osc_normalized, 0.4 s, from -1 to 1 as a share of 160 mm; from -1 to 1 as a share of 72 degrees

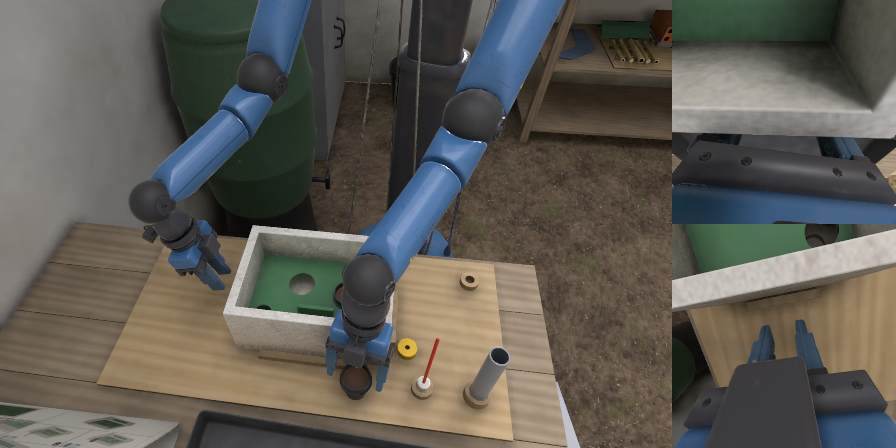R 591 -244 98, -7 30 -95, 97 24 0, 28. L 672 82 86, 24 2 -97, -6 100 0, 78. Base. Camera 968 183 850, -60 -26 -76, -38 93 -2

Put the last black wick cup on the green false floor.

[0.000, 0.000, 0.000, 0.000, 0.000, 0.000, 0.39, 0.003, -0.002, -0.042, 0.000, 0.000, 0.000, -0.66, 0.000, 0.000, 0.000]
